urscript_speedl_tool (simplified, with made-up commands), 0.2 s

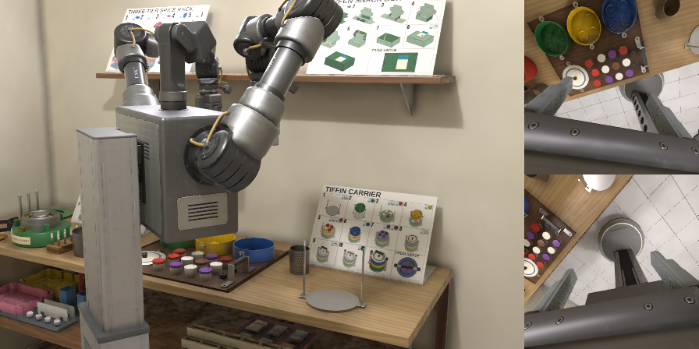R 3 199 1547, 0 100 0, 48 0 -88, 110. L -177 227 1984, 3 100 0, 50 -1 -86, 110. Camera 715, 0 19 98, 100 0 0

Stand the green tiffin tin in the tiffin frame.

right: speedl(in_tool([0.000, 0.000, 0.000, 0.00, 0.00, 0.00]), a=5)
right: rq_move(0)
left: speedl(in_tool([-0.030, -0.116, 0.011, -0.05, 0.15, -0.18]), a=5)
left: rq_move(0)
